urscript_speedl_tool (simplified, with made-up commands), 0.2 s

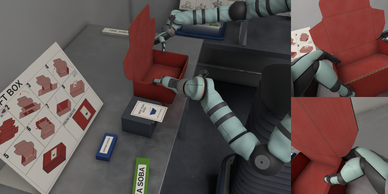R 47 690 1076, 1 40 -92, -94 32 13, 53, tips 22 11 106, 17 75 106, 3 78 105. L 74 683 827, -11 79 61, 92 31 -24, 76, tips 12 6 104, 17 -81 107, 6 -84 104. Base. Camera 1556, -1 67 75, 100 1 0

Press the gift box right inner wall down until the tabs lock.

right: speedl(in_tool([0.001, 0.000, 0.001, 0.00, 0.00, 0.00]), a=5)
right: rq_move(255)
right: set_thumb([0.005, 0.044, -0.026])
right: set_index([0.000, -0.043, -0.019])
right: set_middle([-0.001, -0.041, -0.005])
left: speedl(in_tool([0.000, 0.000, 0.000, 0.00, 0.00, 0.00]), a=5)
left: rq_move(31)
left: set_thumb([0.001, -0.029, 0.004])
left: set_index([0.000, 0.013, 0.003])
left: set_middle([0.001, 0.005, 0.005])
set_base([0.000, 0.000, 0.00])
